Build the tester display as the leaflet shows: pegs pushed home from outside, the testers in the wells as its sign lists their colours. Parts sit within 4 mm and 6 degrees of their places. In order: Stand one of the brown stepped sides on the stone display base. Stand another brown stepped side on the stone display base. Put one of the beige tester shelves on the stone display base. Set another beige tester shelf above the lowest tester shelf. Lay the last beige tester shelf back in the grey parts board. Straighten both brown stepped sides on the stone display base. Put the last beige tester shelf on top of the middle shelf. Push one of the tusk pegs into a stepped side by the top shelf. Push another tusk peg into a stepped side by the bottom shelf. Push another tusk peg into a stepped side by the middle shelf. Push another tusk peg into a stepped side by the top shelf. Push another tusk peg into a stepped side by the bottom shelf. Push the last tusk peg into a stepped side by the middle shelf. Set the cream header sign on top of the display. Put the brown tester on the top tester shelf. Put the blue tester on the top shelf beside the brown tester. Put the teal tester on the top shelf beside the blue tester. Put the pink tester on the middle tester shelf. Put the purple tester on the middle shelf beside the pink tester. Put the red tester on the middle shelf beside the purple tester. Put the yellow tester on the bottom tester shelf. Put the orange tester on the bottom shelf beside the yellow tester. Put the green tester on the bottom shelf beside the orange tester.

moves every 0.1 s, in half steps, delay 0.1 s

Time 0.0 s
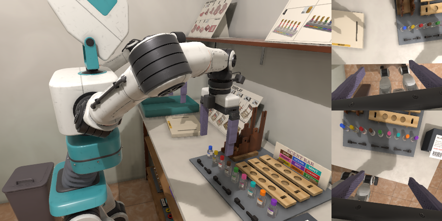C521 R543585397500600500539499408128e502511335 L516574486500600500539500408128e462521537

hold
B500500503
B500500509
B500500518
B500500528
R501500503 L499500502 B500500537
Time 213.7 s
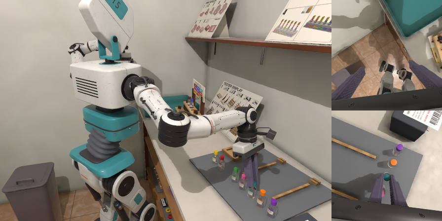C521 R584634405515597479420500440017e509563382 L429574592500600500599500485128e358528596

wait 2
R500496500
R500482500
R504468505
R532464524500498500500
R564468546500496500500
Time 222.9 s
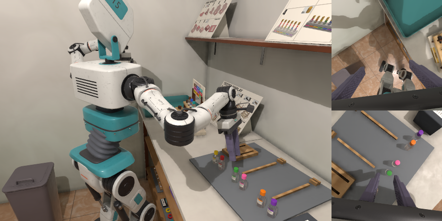C521 R575622428520597484439500421039e512563383 L429574592500600500599500485128e358528596

R521516450
R509508475
hold
hold
hold
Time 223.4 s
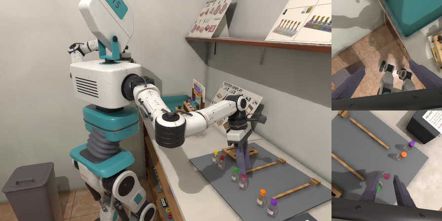C521 R580625416520597484439500421039e506563381 L430574592500600500599500485128e358528596

hold
R500518500500500500495
R499534502e498506499
R500538500e499512502
R500534500
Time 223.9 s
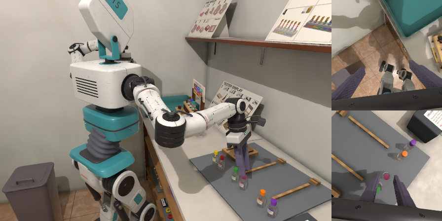C521 R579629416520597484439500421039e506564381 L429574592500600500599500486128e358528596

R500522500
hold
hold
R500500500500500500466
hold
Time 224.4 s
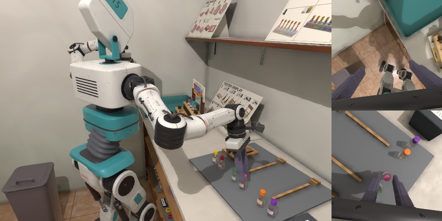C521 R579634416520597484439500421034e506564381 L430574592500600500599500485128e357528596

hold
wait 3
R500498500
R500482500
R500462500
R499434502e503496499
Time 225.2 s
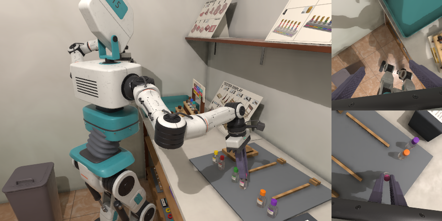C521 R580631416521597484439500421016e506564381 L430574592500600500599500485128e357528596

R499410502e508498502
R497396505
R494396515500498500500e517464502
R482414542500494500500e522446505
R469436570499490502500e523442508 Le498496499
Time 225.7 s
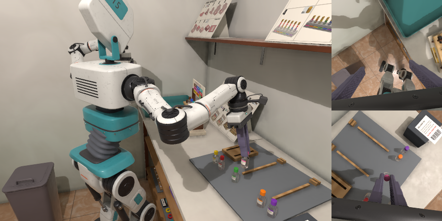C521 R578606418521597485440501420016e508560381 L430574592500600500599500485128e358528596

R459464587499488502500e527442513
R455488596500486500500e530450516
R453496599502484501500
R452498601504484502500
R452498601502486501500
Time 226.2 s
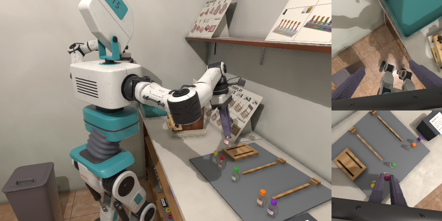C521 R568599440523596486450500414016e517547385 L429574592500600500599500485128e358528596

R452496601500486500500
R453496599501484503500
R453498599501484503500
R453498599502486501500
R454496600502486501500
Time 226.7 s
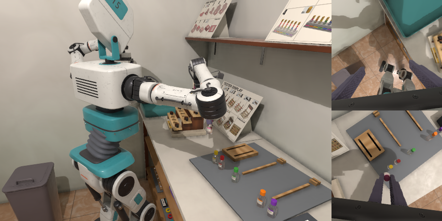C521 R553598470524597490464500407016e539551402 L430574592500600500599500485128e358528596

R459496601502484501500e571516621
R461496602500484500500e557498622 Le500500500
R466496604500484500500e540486622
R469496606502484501500e526476615
R473496608502484501500e515458602
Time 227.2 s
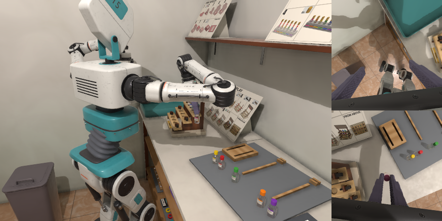C521 R543597496525596493476499403016e557553435 L429574592500600500599500485128e358528596

R477496608503484499500e504450598
R482496609503484499500e494444590
R482496609502484501500e486438584
R484496610502486501500e480452587
R484496610502484501500e477476588
